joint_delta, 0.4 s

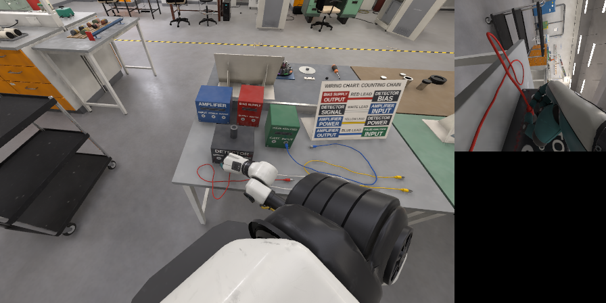R joints -31 26 123 11 -29 -38, 367 -319 910, 57 -40 -72, 68 72 14, 3, tips 19 34 106, 19 58 108, 6 45 62, -11 43 56, -22 42 51. Torso joints 441. Base. Head -38 52. Camera 48 -50 1537, 48 -38 -79, -62 -79 0

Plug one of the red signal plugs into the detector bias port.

R505512492503504508497t501513493i502487492m500499501r500500500l501499501 B500500500
